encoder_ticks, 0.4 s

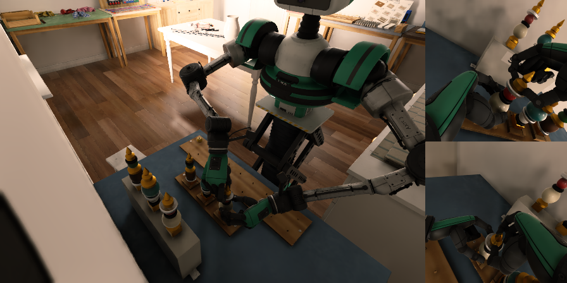R joints 72 22 -81 94 52 -54 51, 494 109 128, -11 24 -96, 87 50 3, 9, tips 17 29 106, 18 64 107, 6 43 67, -10 40 60, -21 40 54. L joints 61 62 -102 106 114 28 33, 495 116 74, 31 -89 -33, -94 -33 1, 39, tips 15 -16 125, 24 -70 126, 7 -70 125, -10 -43 56, -22 -42 51. Torso joints 295. Base. Camera 797 381 702, -50 -56 -66, -75 66 1
2868,2294,1121,3113,2639,1439,2626,9,17,29,106,18,64,107,6,43,67,-10,40,60,-21,40,54,2739,2749,885,3253,3344,2365,2427,39,15,-16,125,24,-70,126,7,-70,125,-10,-43,56,-22,-42,51,295,0,0,2048

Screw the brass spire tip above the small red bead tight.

2820,2147,1126,3114,2318,1032,3226,0,18,34,104,19,57,104,6,43,64,-10,40,57,-21,40,52,2740,2750,885,3254,3346,2365,2425,24,18,-48,116,22,-56,122,6,-54,119,-10,-43,56,-21,-42,51,294,0,0,2048
